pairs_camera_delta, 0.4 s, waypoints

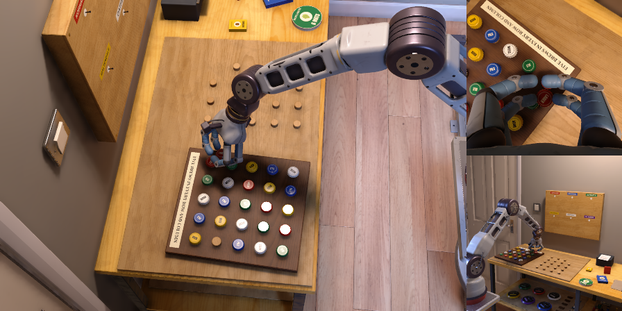R -48 2 1484, -37 65 66, -51 -74 44, 5, tips 18 -16 126, 18 5 124, -18 20 131, -18 -20 131. Base. Camera 1370, -6 -48 -88

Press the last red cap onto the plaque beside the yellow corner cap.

position x=-8 y=+130 z=-72 rotation rx=-0.1 ry=+0.1 rz=+0.0 grip=-1 thumb thumb_x=+0 thumb_y=+0 thumb_z=+0 index index_x=+0 index_y=+0 index_z=-1 middle middle_x=+0 middle_y=-16 middle_z=-9 ring ring_x=+0 ring_y=+17 ring_z=-9 | base forward=+0 left=+0 turn_left=+0.0
